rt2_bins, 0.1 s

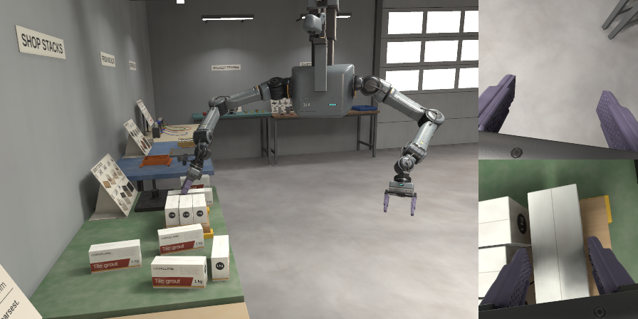R 518 -618 149, 33 -40 -86, -87 -48 -11, 65. L 491 367 110, 60 -12 -79, -20 -98 0, 94. Base. Camera 2085 186 688, -93 -30 -22, -30 95 -4

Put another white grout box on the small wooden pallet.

0 126 129 129 138 119 134 78 128 128 128 128 128 128 0 128 128 128
